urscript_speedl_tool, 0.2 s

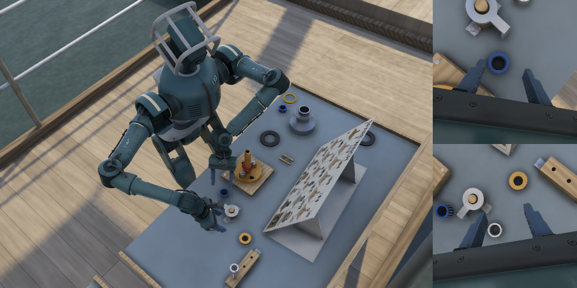R -71 1340 701, 48 87 10, 20 0 -98, 61. L -68 1394 908, -9 87 -49, -98 0 19, 63. Base. Camera 1458, -5 78 63, 100 7 0

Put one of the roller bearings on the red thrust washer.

speedl(in_tool([0.000, 0.000, 0.000, 0.00, 0.00, 0.00]), a=5) # right
rq_move(113) # right
speedl(in_tool([-0.035, -0.034, 0.025, 0.23, 0.01, -0.40]), a=5) # left
rq_move(109) # left
set_base([0.000, 0.000, 0.00])
